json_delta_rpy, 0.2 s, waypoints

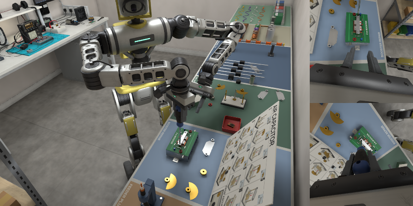R 465 13 212, 0 0 -100, -98 -20 0, 33. L 345 143 113, 36 -61 -71, -86 -52 0, 34. Base. Camera 1045 -276 772, -76 25 -60, 37 93 -7

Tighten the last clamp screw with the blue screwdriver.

{"right": {"position": {"x": 0.9, "y": -0.3, "z": -2.0}, "rotation": {"roll": 0.0, "pitch": 0.0, "yaw": -30.5}, "grip": 0.21}, "left": {"position": {"x": 0.2, "y": 0.0, "z": -0.5}}}
